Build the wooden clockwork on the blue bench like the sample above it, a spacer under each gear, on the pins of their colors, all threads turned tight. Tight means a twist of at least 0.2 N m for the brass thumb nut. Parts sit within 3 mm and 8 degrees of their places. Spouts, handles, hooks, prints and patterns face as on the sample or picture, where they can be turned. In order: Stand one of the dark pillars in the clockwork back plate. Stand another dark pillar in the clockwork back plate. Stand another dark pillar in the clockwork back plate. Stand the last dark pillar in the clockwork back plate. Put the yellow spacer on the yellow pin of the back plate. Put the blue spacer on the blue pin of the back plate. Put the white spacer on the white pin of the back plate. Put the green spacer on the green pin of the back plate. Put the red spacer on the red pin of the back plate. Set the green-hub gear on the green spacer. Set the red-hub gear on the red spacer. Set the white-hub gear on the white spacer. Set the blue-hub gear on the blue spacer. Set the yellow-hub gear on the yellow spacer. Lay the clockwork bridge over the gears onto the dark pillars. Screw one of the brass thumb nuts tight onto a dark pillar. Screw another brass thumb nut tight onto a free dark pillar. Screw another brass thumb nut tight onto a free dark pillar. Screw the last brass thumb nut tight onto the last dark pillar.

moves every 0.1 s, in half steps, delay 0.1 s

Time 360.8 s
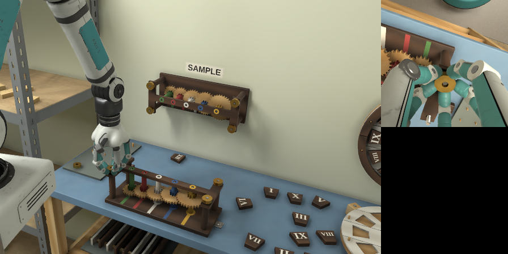C526 R449638470500600500458500591022t500481646i518494646m512515646r489515646l483495646e421489423

R500500500502604501500
R500500500500604500500
R499500502500604500500i477510485l523507485
R499500502500604500500
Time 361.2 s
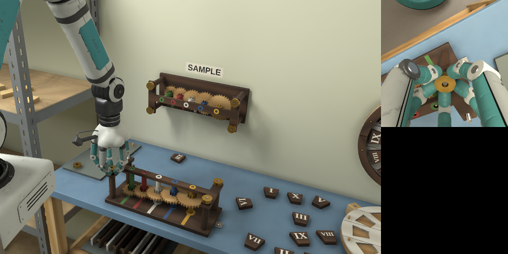C526 R449638470500600500536500593022t500481646i518494646m512515646r489515646l483495646e421489423

R500500500500604500500
R500500500500604500500
R502500501501604498500
R502500501501604498500
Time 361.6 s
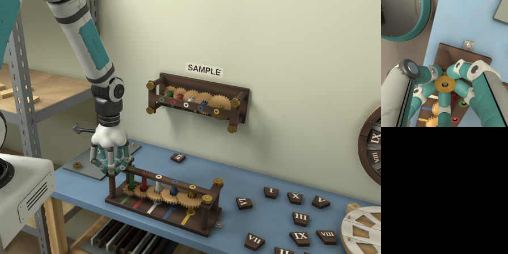C526 R449638470500600499592500540022t500481646i518494646m512515646r489515646l483495646e421489423

R502500501502604501500
R502500501502604501500
R502500501501604498500
R502500501501604498500
